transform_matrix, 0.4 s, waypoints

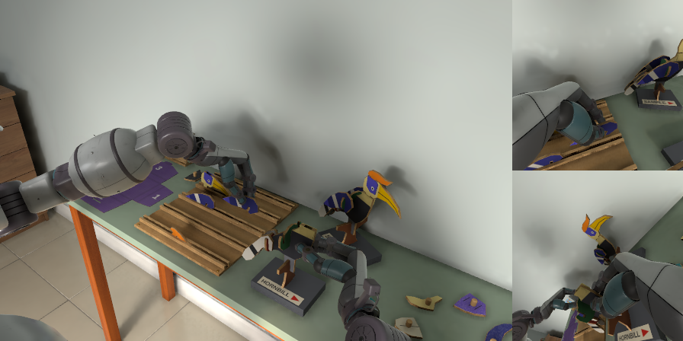R 696 -135 137, 9 100 -1, 99 -9 -14, 1, tips 22 44 153, 34 64 155, 9 68 154. L 804 117 102, 4 -38 -92, -100 -1 -4, 1, tips 22 -47 153, 34 -68 155, 9 -68 154. Base. Camera 115 -422 697, 70 51 -51, 59 -80 1
right matrix: 0.142 0.985 0.093 0.696 -0.005 -0.093 0.996 -0.135 0.990 -0.142 -0.008 0.137; gripper: 0.001; thumb: 0.022 0.044 0.153; index: 0.034 0.064 0.155; middle: 0.009 0.068 0.154
left matrix: -0.008 -0.999 0.036 0.804 -0.923 -0.007 -0.384 0.117 0.384 -0.036 -0.923 0.102; gripper: 0.001; thumb: 0.022 -0.047 0.153; index: 0.034 -0.068 0.155; middle: 0.009 -0.068 0.154
base: 0.000 0.000 0.000

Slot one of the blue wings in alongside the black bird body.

right gripper: 0.000; thumb: 0.024 0.060 0.148; index: 0.031 0.054 0.151; middle: 0.008 0.062 0.151
left matrix: -0.010 -0.999 0.048 0.750 -0.805 -0.021 -0.593 0.027 0.593 -0.045 -0.804 0.200; gripper: 0.000; thumb: 0.024 -0.064 0.147; index: 0.032 -0.058 0.152; middle: 0.008 -0.059 0.150
